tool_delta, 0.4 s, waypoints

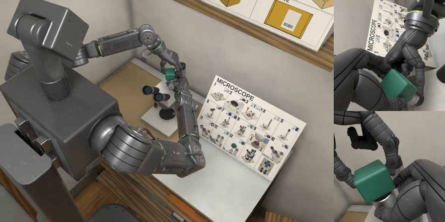R 15 1033 998, -63 44 64, 67 -12 74, 18, tips 13 18 104, 12 59 104, 5 38 53, -9 36 47, -18 35 42. L 11 985 1000, 2 100 4, -97 1 26, 37, tips 15 -14 104, 19 -66 105, 5 -62 105, -9 -36 47, -18 -35 43. Base. Camera 1278, 0 78 62, 100 0 0

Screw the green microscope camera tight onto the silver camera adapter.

R500500501500500500485t499528490i504476492m500500500r500499500l500500500 L500500500500500495485t495473492i500515497m500513496r500500500l500500500 B500500500
